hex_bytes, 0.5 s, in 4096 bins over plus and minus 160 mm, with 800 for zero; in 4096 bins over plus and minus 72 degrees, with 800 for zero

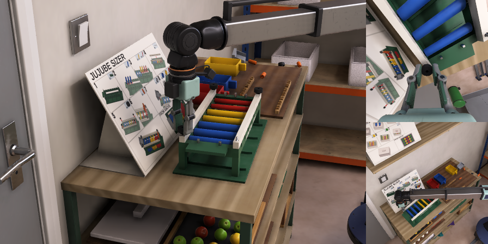R -5 551 1214, 0 100 0, 69 0 -72, 24. Base. Camera 1526, 0 41 91, 100 1 0

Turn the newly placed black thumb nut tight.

7FF8077FE8017FF7E7A45800800800
